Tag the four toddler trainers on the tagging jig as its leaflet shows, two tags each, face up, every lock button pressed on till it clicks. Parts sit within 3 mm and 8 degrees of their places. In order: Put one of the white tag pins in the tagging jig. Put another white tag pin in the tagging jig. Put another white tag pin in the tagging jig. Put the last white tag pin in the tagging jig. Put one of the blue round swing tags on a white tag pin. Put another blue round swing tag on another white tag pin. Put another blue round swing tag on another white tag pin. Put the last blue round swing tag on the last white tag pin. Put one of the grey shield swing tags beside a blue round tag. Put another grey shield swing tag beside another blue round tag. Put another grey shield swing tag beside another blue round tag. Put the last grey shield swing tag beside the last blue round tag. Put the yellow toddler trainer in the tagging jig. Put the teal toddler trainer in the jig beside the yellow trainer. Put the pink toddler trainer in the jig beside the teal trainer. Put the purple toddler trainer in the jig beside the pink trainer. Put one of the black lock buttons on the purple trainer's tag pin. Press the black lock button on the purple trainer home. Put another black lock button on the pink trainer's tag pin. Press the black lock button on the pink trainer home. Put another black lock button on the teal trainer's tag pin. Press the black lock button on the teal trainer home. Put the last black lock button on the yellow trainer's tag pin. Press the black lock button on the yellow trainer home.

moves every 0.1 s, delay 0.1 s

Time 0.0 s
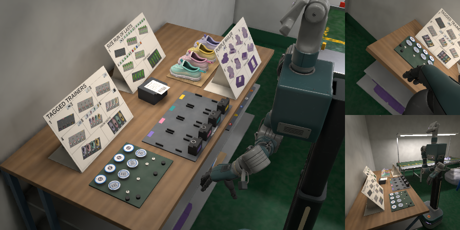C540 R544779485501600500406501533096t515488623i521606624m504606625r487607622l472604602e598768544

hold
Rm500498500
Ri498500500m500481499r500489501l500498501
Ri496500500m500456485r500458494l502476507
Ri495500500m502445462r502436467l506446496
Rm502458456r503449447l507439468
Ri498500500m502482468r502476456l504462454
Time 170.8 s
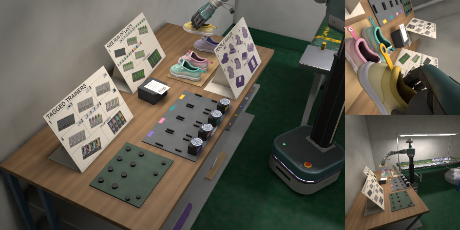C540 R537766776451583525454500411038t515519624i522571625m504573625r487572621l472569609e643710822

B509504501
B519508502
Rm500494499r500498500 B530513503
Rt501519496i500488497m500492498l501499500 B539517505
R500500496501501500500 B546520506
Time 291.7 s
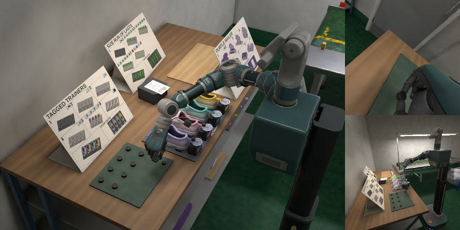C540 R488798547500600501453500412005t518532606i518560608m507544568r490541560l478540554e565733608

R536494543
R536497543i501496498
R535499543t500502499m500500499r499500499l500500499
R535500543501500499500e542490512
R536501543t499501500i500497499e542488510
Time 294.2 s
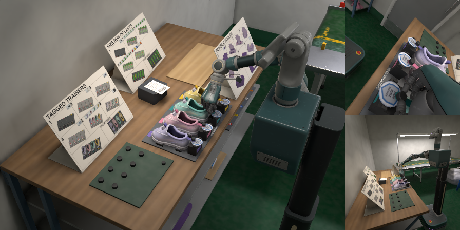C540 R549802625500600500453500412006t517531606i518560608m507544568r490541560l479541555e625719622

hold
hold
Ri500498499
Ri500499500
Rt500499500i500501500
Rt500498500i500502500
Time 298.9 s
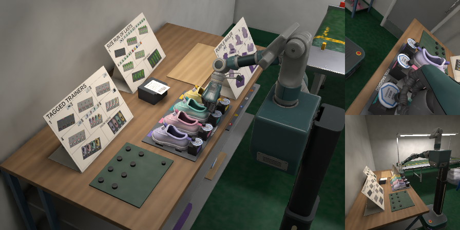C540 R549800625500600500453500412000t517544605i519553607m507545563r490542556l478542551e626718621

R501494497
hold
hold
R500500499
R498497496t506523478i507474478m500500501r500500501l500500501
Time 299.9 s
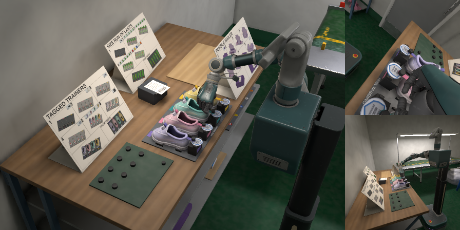C540 R541795616500600500453500412007t517532605i518564607m507543570r490541563l479540557e624718622

R466499457m499500504r500500502
R466499457r500499501
R466499457r500500501e470509501
R466500457i500499499e467508500
R465499458t500501500e465509498
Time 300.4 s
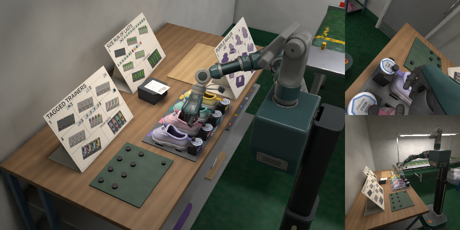C540 R523795594500600500453500412017t517524606i517570608m506543574r490540566l478539559e611723623

R465499458e464510496
R466500458i500499500e462510494
R466501457e461509492
R466503458e459510489
R466507458e460512486
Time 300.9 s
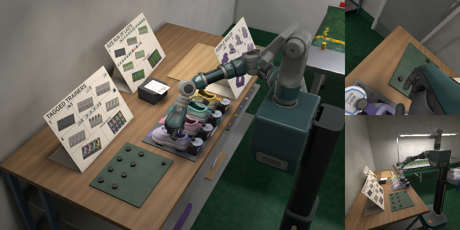C540 R505796572500600500453500412016t517525606i517569607m506543574r490540566l478539559e591727620

R469515461e462513484
R473522466e466515482
R480527475e475517483
R489529485e486517486
R496523493e494513491
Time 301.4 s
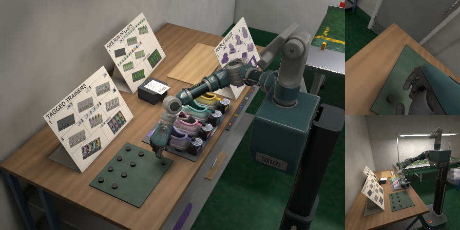C540 R491806555501600500453501412016t517525606i517569607m506543574r490540566l478539559e572734611

R500511497e499507496
R501502499500500501500e500501500
hold
hold
hold
R500509498
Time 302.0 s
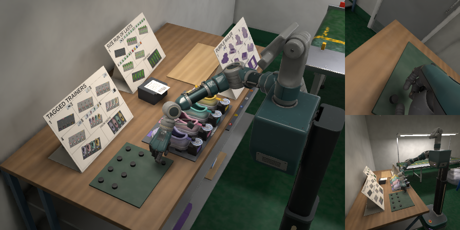C540 R491811555500600500453500412016t517525606i517569607m506543574r490540566l478539559e570737609

R500519498
R500522498
R500516499
R500509499
hold
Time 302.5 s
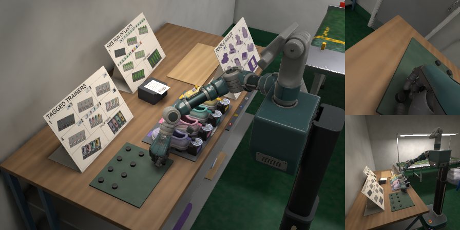C540 R490818555500600500453500412016t517525606i517569607m506543574r490540566l478539559e570741607

hold
R501500499
hold
hold
hold
R501500500i499500501
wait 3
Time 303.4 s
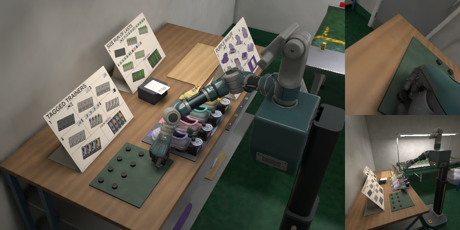C540 R490819555500600500453500412016t517525606i517569608m506543574r490540566l478539559e570742607

Rt500502500i500497500
Rt501505500i501495500
hold
Ri501495500
Ri500495500
Rt500501500i500495500
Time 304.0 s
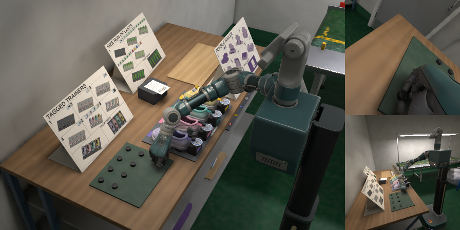C540 R490819555500600500453500412008t518530606i518563607m506543574r490540566l478539559e570742607

Rt500502500i500495500
Rt499500500i500499500
Rt500501499i500498499m500500499r500500499l501500499
Rt500503498i500498498m500500497r500500497l501500497
hold
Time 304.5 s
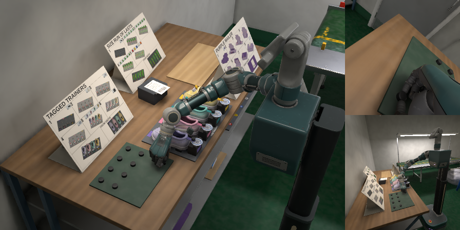C540 R490819555500600500453500412006t517531606i518560607m506543573r490540566l479539559e570742607

Ri501497499m500500497r500500497
Rt500501500i500497500m500500497r500500497l500500498
Rl500501498
Rm500501498r500501498
hold
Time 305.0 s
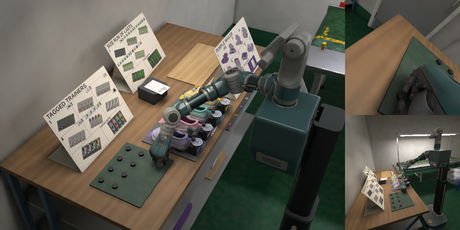C540 R490819555500600500453500412004t517532606i518560608m506543569r490540561l479540555e570742607

R501495499
R501488498
R500476498
R501467500
R507460508e509478514
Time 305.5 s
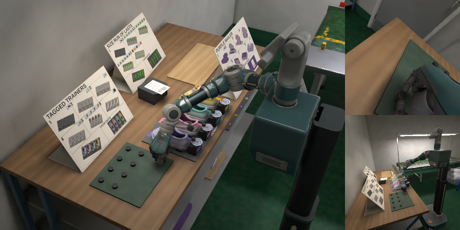C540 R491812555500600500453500412005t517532606i518560608m506544568r490541560l479540555e570740608

R514458517
R524468529
R531481537
R534491542i501497498
R534495543i501496498m500500499e540488513
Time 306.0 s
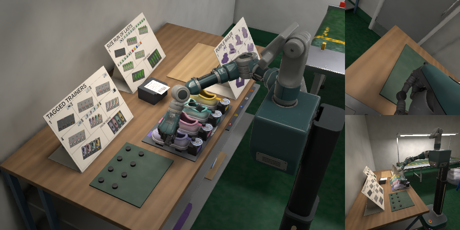C540 R501797569499600500453500412005t517532606i518560608m506544568r490541560l479540555e583730617

R535498543t501503499i501495498r500501499l500501499
R534499543t500501500i500496499
R535500543
R535500543t500502499m500500501l501499501
R535500543r500500501
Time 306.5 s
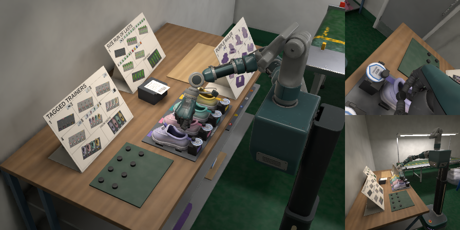C540 R519796593499600500453499412005t518532607i518560608m506544567r490542560l478541554e604725622

R535500543
R534500543501500499500e524489500
R534500543e522489499
R534499544e518491499
R535500543
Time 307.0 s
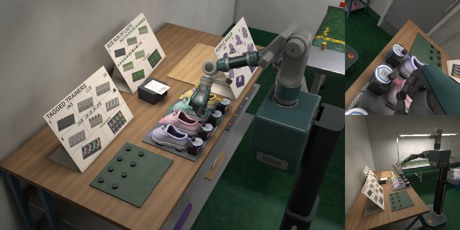C540 R537796616499600500453500412005t518532607i518560608m506544568r490542561l479540555e619720623

R535500543
R535500543
R535501543500500499500
R533502541
R528506534
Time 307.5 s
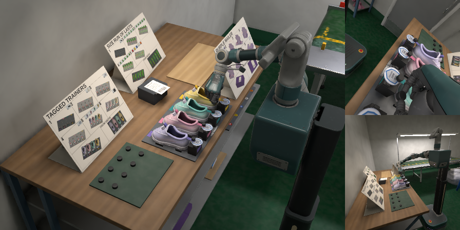C540 R555797640500600500453499412005t518532607i518560608m506544568r490542561l479540555e626718622

R521508525
R511505513
R504501503
hold
hold
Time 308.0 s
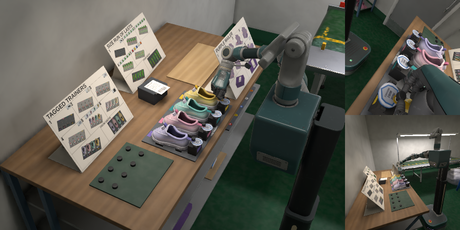C540 R562799649500600500453500412005t518532607i518560608m506544568r490542561l479540555e625719622

hold
hold
R500499499
hold
hold
R500499498
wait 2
R498502499
R497505500
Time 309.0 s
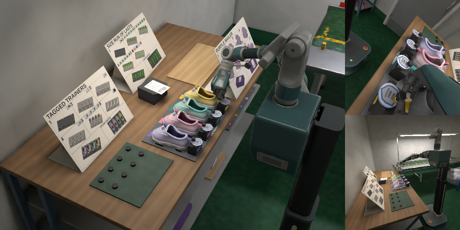C540 R562799649500600500453500412005t518532607i518560608m506544568r490542561l479540555e625719622

R498507499
R499508498
R500505498
hold
hold
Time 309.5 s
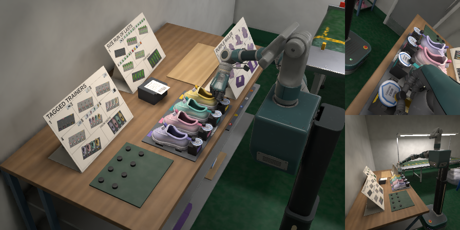C540 R561803650500600500453500412005t518532607i518560608m506544568r490542561l479540555e622721622

Rt500501499i500497498
Rt500501500i500499500
Rt500499500i500501500
Rt500498500i500501500
Rt500498500i500502500
